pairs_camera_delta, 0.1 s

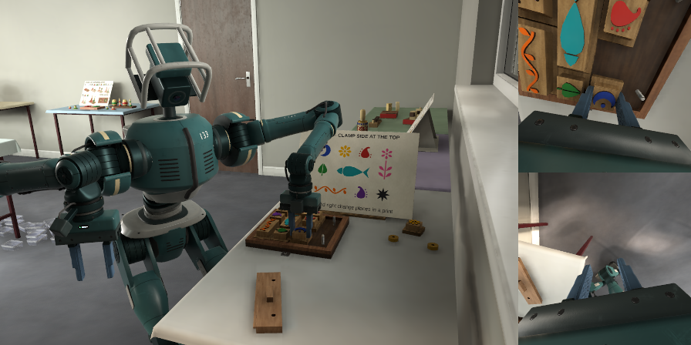R -321 195 836, 4 96 29, -99 7 -10, 46. L 122 176 1255, 3 96 29, 93 8 -37, 39. Base. Camera 580, -4 -96 -29

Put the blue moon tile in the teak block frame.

R: position x=+0 y=+0 z=+0 | L: position x=-2 y=+7 z=+1 grip=-10 | base forward=+0 left=+0 turn_left=+0.0
